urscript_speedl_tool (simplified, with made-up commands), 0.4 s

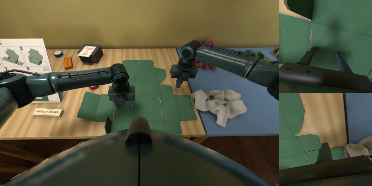R 205 484 433, 0 100 0, 100 0 0, 0. L -75 513 325, 0 100 0, 100 0 -1, 67. Base. Head 0 52. Camera 527, 0 79 62, 100 0 0

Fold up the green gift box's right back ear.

right: speedl(in_tool([-0.001, -0.010, 0.070, 0.00, 0.00, 0.00]), a=5)
right: rq_move(255)
left: speedl(in_tool([0.000, 0.000, 0.000, 0.00, 0.00, 0.00]), a=5)
left: rq_move(98)
set_base([0.000, 0.000, 0.000])
set_head([0.00, 0.00])
